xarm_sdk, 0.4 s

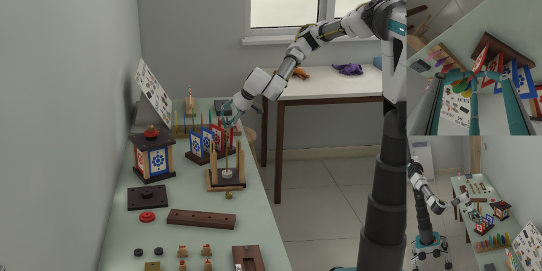R 538 -437 120, 37 -48 -80, 83 56 5, 1, tips 0 -8 199, 5 3 199, -5 3 199. Base. Camera 708 1389 872, -4 -92 -40, -100 5 -3
arm.set_servo_cartesian([538.4, -437.3, 120.0, 176.1, 37.1, 121.5])
arm.set_gripper_position(3)
arm.move_thumb(0.0, -8.3, 198.9)
arm.move_index(4.8, 3.5, 198.8)
arm.move_middle(-4.8, 3.5, 198.7)
base.move(0.0, 0.0, 0.0)

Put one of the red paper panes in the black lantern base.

arm.set_servo_cartesian([538.1, -435.2, 180.1, 176.4, 37.4, 123.2])
arm.set_gripper_position(0)
arm.move_thumb(0.0, -0.5, 196.4)
arm.move_index(-3.4, -2.3, 194.7)
arm.move_middle(3.0, -2.4, 194.9)
base.move(0.0, -0.1, 0.0)
